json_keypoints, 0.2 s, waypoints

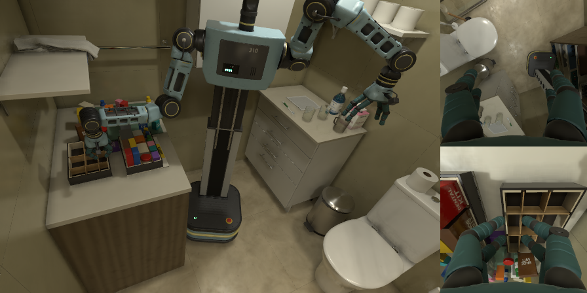R 299 -572 114, -21 -11 -97, 45 -89 0, 26, tips 19 -21 131, 19 21 131, -19 21 131, -19 -21 131. L 326 465 459, 0 0 -100, 0 -100 0, 112, tips 19 66 131, 19 -66 131, -19 -66 131, -19 66 131. Base. Camera 1070 -127 863, -77 8 -64, -1 99 13
{"right": {"points": [324.7, -559.1, 230.1, 288.6, -551.5, 113.6, 309.3, -592.2, 113.5], "thumb": [18.6, -20.9, 130.9], "index": [18.6, 20.9, 131.0], "middle": [-18.6, 21.3, 131.4], "ring": [-18.6, -21.0, 131.2]}, "left": {"points": [326.6, 465.1, 578.8, 326.3, 399.2, 458.8, 326.4, 530.9, 458.8], "thumb": [18.6, 66.1, 131.1], "index": [18.6, -66.1, 131.0], "middle": [-18.6, -66.1, 131.0], "ring": [-18.6, 66.1, 131.0]}, "base": [0.0, 0.0, 0.000]}

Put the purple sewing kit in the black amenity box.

{"right": {"points": [313.8, -558.0, 235.5, 270.0, -540.3, 118.8, 310.5, -605.2, 118.8], "thumb": [18.6, -38.9, 130.9], "index": [18.6, 39.9, 131.0], "middle": [-18.6, 39.3, 131.4], "ring": [-18.6, -39.0, 131.2]}, "left": {"points": [326.7, 465.1, 578.8, 326.5, 399.2, 458.8, 326.5, 530.9, 458.8]}}
